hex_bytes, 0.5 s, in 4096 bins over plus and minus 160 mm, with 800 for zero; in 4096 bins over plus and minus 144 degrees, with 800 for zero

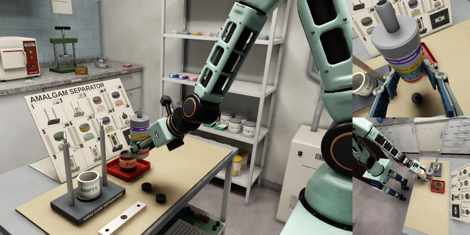R -90 366 742, -55 64 54, 69 -1 72, 57. Base. Camera 502, 1 33 94, 100 -4 0

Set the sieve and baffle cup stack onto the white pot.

7653546E38467FF7C8A6A800800800
